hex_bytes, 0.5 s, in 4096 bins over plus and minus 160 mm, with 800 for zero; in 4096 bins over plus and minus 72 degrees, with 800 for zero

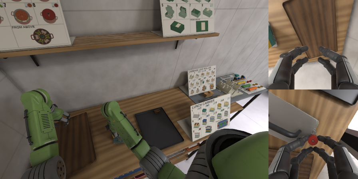R -121 660 327, 0 100 0, 64 0 -77, 21, tips 19 -19 146, 18 18 146, -18 6 147, -18 -8 146. L -456 565 349, -8 99 15, -98 -6 -17, 27, tips 18 21 147, 18 -21 147, -18 -22 147, -18 22 147. Base. Camera 1675, 0 65 76, 100 0 0

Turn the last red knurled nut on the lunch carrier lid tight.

7F57FD7FF800800800B227F279A80B80088C8038008E27FC80074580080180B804800800800C8F800800800800800800800800800800800800800800800
